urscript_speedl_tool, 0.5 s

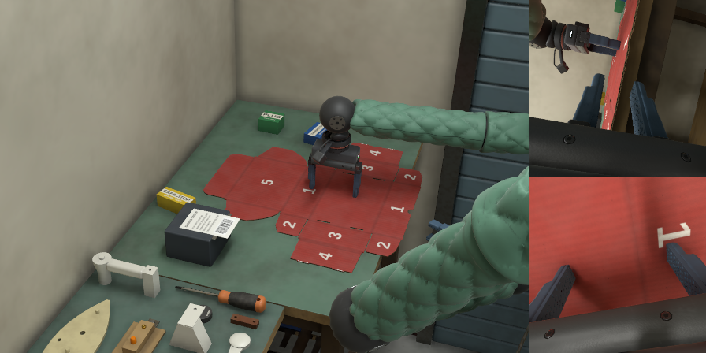R 172 1087 1601, 0 100 0, -94 0 34, 102. L 391 1091 1422, -70 0 72, 0 100 0, 30. Camera 1902, 0 55 84, 100 0 0

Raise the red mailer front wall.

speedl(in_tool([0.000, -0.016, -0.004, 0.00, 0.00, 0.00]), a=5) # right
rq_move(21) # right
speedl(in_tool([-0.009, 0.004, 0.013, 0.00, 0.01, 0.00]), a=5) # left
rq_move(185) # left
